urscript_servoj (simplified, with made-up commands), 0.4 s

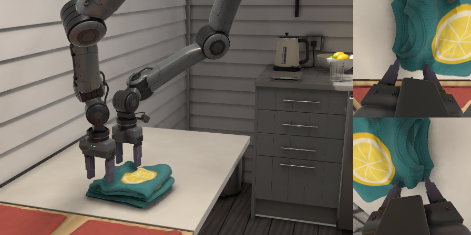R joints 17 8 -45 58 -37 -59 -10, 384 -76 75, 0 0 -100, 100 -8 0, 64. L joints 52 6 -117 53 -44 -14 46, 396 75 75, 0 0 -100, -100 7 0, 64. Torso joints 742. Base. Camera -414 1242 647, 41 -87 -26, -91 -42 -1
right: servoj([0.2937, 0.1407, -0.7802, 1.0079, -0.6374, -1.0348, -0.1817])
right: rq_move(80)
left: servoj([0.9064, 0.1014, -2.0349, 0.9221, -0.7668, -0.2424, 0.8052])
left: rq_move(82)
set_torso([0.742])
set_base([0.000, 0.000, 0.0000])

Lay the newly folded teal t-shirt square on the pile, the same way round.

right: servoj([0.2712, 0.1546, -0.7530, 1.0752, -0.6782, -1.0789, -0.1558])
left: servoj([0.9305, 0.1348, -2.0207, 1.0013, -0.7916, -0.2726, 0.8303])
